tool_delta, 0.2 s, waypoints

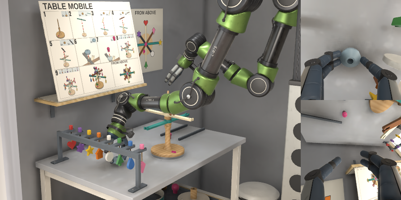R 98 355 1979, -58 81 7, -31 -14 -94, 46, tips 0 -32 146, 12 31 147, -12 30 146. L -138 614 1617, 0 100 0, -63 0 -78, 45, tips 0 31 145, 12 -31 147, -12 -31 147. Base. Camera 1405, 0 22 98, 100 0 0

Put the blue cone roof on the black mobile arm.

R500500499500500500499t500500500i500500500m500500500 L505465452498499516485t500496499i500504499m500504499 B500500500
